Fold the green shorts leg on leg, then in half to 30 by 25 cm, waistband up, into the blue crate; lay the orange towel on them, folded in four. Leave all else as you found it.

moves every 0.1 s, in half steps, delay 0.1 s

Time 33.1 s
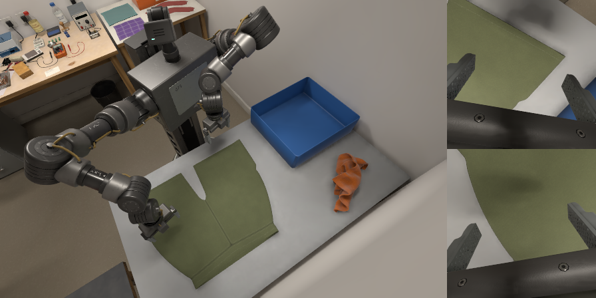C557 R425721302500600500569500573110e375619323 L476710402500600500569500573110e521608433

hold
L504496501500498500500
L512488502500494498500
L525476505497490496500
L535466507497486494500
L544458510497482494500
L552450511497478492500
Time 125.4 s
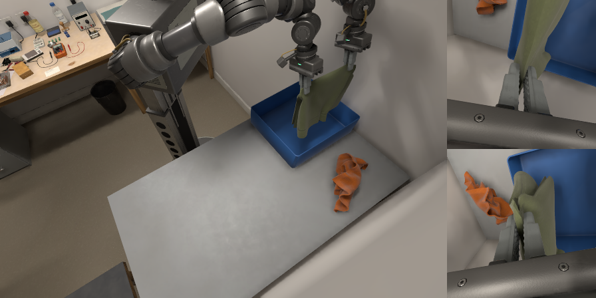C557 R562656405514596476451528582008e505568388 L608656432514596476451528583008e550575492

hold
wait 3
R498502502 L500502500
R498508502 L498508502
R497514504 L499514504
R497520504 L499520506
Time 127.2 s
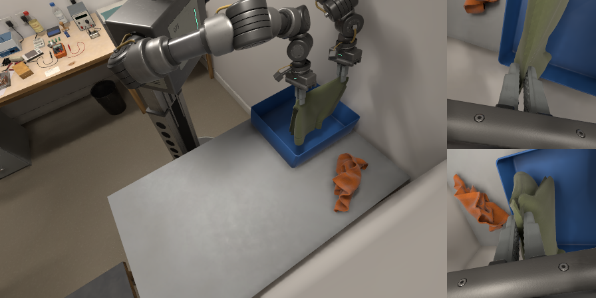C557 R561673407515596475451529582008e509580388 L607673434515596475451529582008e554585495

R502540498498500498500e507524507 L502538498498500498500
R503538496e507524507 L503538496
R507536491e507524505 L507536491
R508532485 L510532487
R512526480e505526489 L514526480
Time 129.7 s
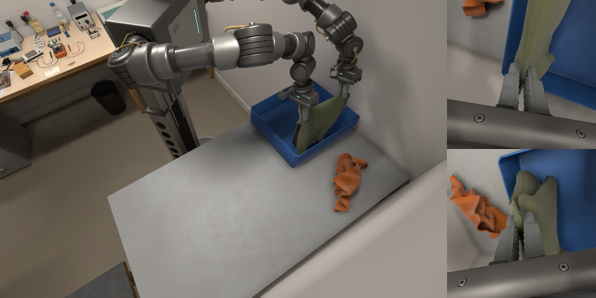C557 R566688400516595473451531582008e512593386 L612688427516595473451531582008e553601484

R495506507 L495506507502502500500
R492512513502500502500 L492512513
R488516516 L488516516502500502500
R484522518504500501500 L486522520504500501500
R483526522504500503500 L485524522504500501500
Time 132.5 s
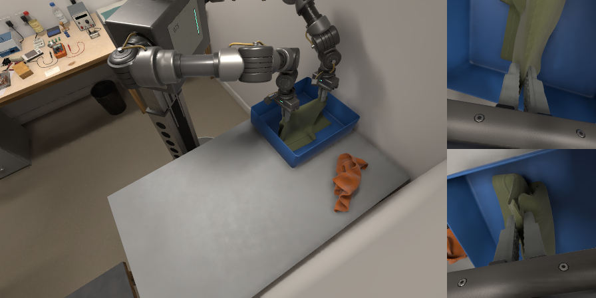C557 R553710417509598484450518585008e514609389 L600710444509598484450518584008e557606494

R485520524504500501500 L485520524
R481524527504500503500 L484524528504500503500e505518520
R482526529504500503500 L482526531504500503500e503522526
R480526531504500503500 L480528531504500503500
R480526533504500503500 L480528533504502501500
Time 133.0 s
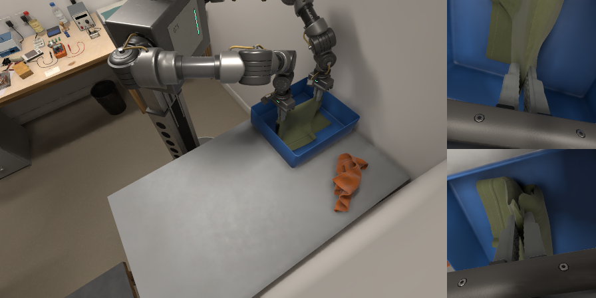C557 R550714422508599487449515585008e514613391 L597714450508599487449515585008e558609498

R480526533504500503500 L480526531504502501500
R480528531504500501500e497542508 L480526533506500503500
R480528529504500501500 L480528531
R480528529504500503500 L480530531504500503500
R482528531504500503500 L482528531504500503500
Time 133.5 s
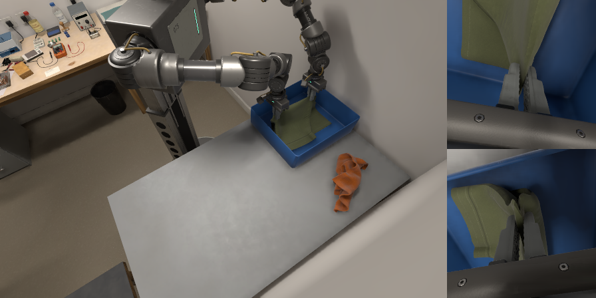C557 R545722431505599491449510586008e513621394 L592722458505599491449510586008e559612503

R482528531504500503500e493540511 L482526533506500503500
R480530531506500503500 L480528533506500503500
R480530529 L480530531
R482530529504500501500 L482530529504500503500
R480528531504500503500 L484528528504500503500
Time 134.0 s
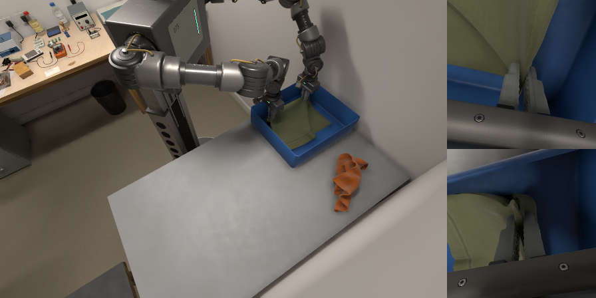C557 R541728438503600495449506586008e512629397 L587728465503600495449506586008e559616506

R483526526504500503500 L484526528504500503500
R485524524504500503500 L485524524504500501500e500522512
R486522520504500501500e491530507 L486522520504500501500e498522514
R488518518e490530503 L488518518504500501500e498522512
R490514513502500502500 L492512513
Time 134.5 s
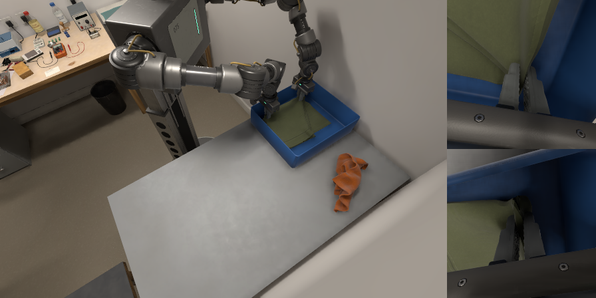C557 R537736445500600499449501586008e510635401 L583736472500600499449501586008e559621509

R493508509502500502500 L495508509
R497504504
L498502502
hold
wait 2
R498500500500500500512 L500500500500500500512
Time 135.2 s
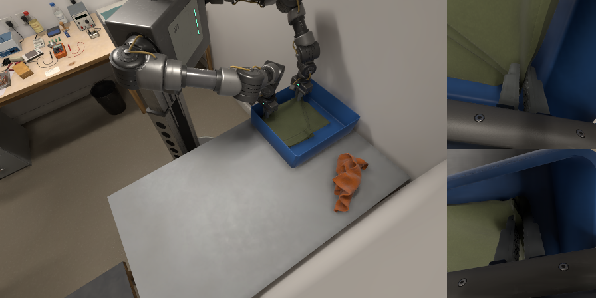C557 R536738447500600500449500586008e509639402 L582738474500600500449500586008e558623510

hold
hold
hold
hold
hold
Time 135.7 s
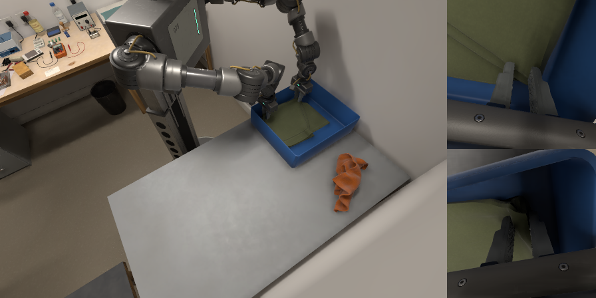C557 R536738447500600500449500586020e509639402 L582738474500600500449500586020e558623510

R500500500500500500514 L500500500500500500514
hold
hold
hold
hold
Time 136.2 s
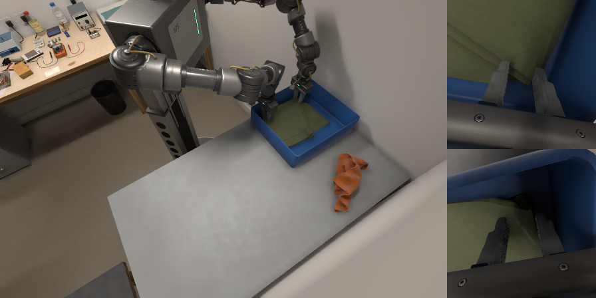C557 R536738447500600500449500586034e509639402 L582738474500600500449500586031e558623510

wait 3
R500494500500500500506 L498494500500500500507
R500488500 L498488500
R500480500 L500478500
R498472500 L500472502
R498462500 L500462502
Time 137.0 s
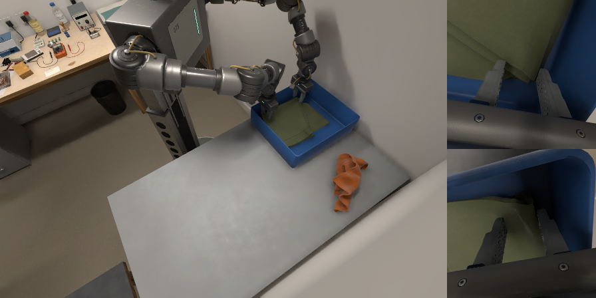C557 R536736447500600500449500586040e509638401 L582736474500600500449500586041e559621511

R498454500 L500456502
R498446498 L500446500
R500438498 L502438500
R499434496 L502432498
R499432496e510448487 L502432498
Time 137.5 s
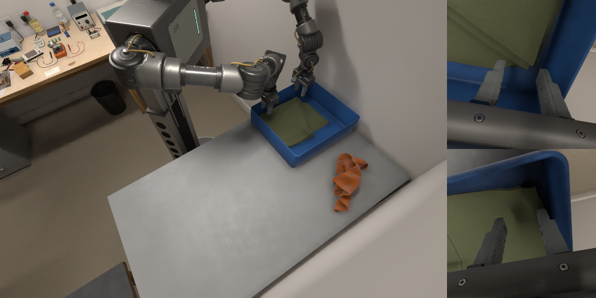C557 R535724447500600500449500586040e511630397 L582724475500600500449501586041e560612514

R501430494e510432487 L503430496
R503430492e511430491 L505432493
R504434485e509426489 L506432487
R507436479e506430483 L510434481
R511436472e501436476 L513436474
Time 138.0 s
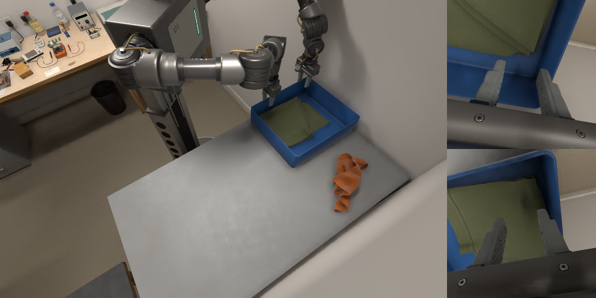C557 R536707445500600500449500586040e514615394 L583708473500600499449501586041e559600516

R512438468e499436474 L516440470
R513442462e496436470 L518442465
R517446459 L519444461
R517448457 L519448459
R518448455 L523448457
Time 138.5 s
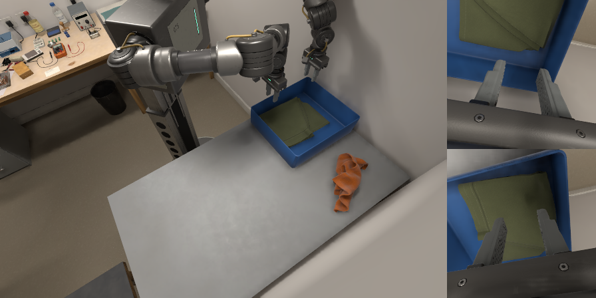C557 R539693437500600500449500586040e513600387 L587693466500600500449500586041e558591511

R518450453 L522452455
R518452453e488456467 L522452455
R518456455e487450476 L519454457
R517458461e486448482 L517458461
R514464468 L516464468
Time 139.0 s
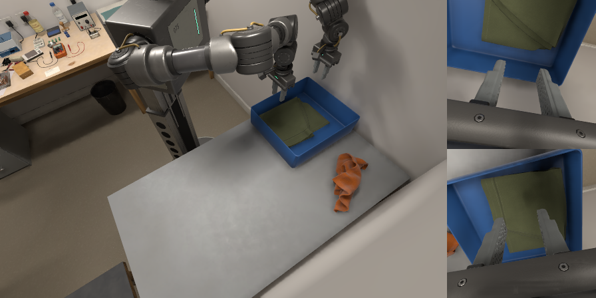C557 R544681426500600500449500586040e510589379 L593681455500600500449500586041e555586500

R511470472 L515470474
R509478477 L511478478
R508482483 L508484483
R505488489 L505488489
R501494496 L501494496
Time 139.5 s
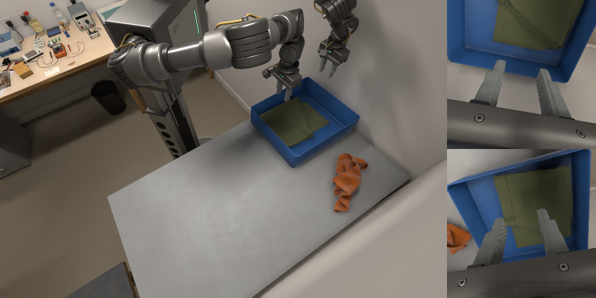C557 R546674419500600500449500586040e508583376 L596674448500600500449500586041e553584491

hold
hold
hold
hold
hold
B500500497
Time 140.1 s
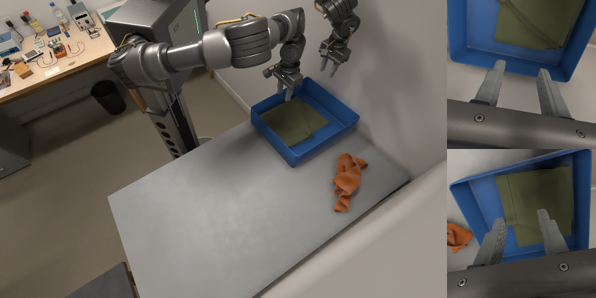C557 R546673419500600500449500586040e508583375 L596673448500600500449500586041e552583491

B500500486
B500500470
R499500494 L499500494 B500500455
L497498490 B500500443
L497498490 B500500434
